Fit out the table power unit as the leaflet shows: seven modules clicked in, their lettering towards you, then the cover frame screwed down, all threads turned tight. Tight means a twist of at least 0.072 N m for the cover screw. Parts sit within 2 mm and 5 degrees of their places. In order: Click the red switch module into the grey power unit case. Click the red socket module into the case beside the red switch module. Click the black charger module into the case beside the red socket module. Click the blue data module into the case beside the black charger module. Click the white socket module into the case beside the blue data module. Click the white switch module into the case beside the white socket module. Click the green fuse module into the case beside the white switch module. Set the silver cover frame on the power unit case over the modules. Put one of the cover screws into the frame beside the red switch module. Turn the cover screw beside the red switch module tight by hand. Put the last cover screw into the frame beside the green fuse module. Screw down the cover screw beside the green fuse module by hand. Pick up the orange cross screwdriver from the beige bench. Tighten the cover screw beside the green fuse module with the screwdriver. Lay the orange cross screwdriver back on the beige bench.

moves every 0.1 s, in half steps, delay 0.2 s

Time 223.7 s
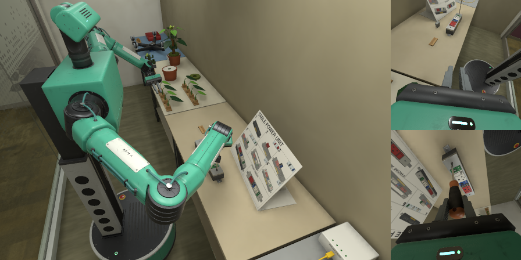C538 R517686447501585552400501501032e473627336 L430687590541556428413501451016e337596614

hold
R498498498500500500500
R496488500496494500500
R498476498496486502500
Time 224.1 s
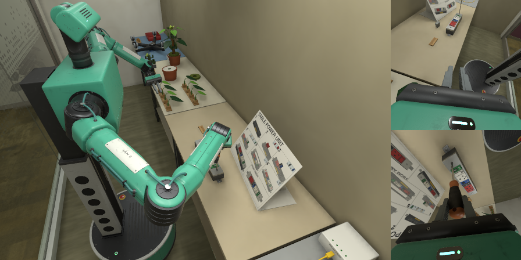C538 R517686446502585553400500503032e473627335 L430687590541556428413501451016e337596614

R496478496496464502500
R492488497496438500500
R494494497498422500500
R500498496500416502500
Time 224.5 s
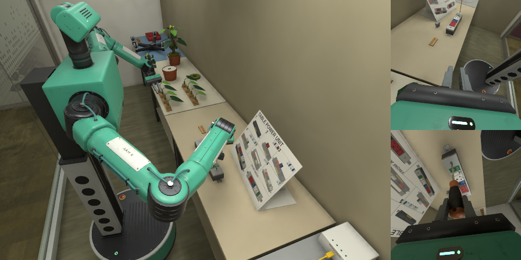C538 R516682446487587548403499476032e477626339 L430687590541556428413501451016e337596614

R500498496500414502500
R496498498500414500500
R496498498500414500500
R496498498500414500500
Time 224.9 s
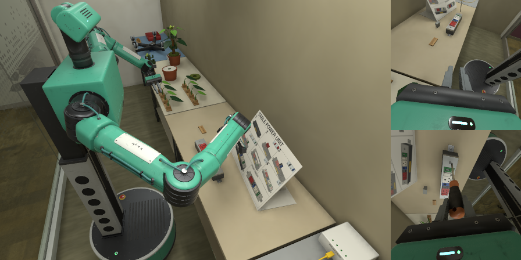C538 R516682446459586530438498422032e485627353 L430687590541557428413501451016e337596614

R496500498500412500500
R496500498500412500500
R496500498500414500500e527470567
R498500498500414500500e527436565
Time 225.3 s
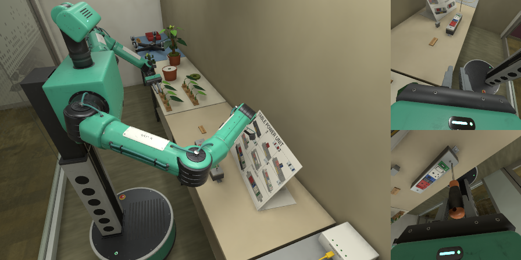C538 R516682446448586499499498400032e493626369 L430687590541556428413501451016e337596614

R498498496500416500500e525422565
R498496496500422500500e518432558
R501496494502438500500e512448543
R501498494502456500500
